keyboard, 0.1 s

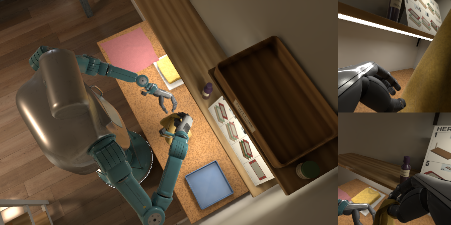R 31 1257 374, -36 79 50, 76 -6 64, 0, tips 16 45 122, 25 54 125, 4 55 124. L -6 1486 485, 23 58 -78, -97 9 -22, 19, tips 15 -30 124, 21 -64 125, 4 -64 125. Base. Camera 1698, -1 95 30, 100 1 0

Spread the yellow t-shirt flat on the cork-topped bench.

L> z4
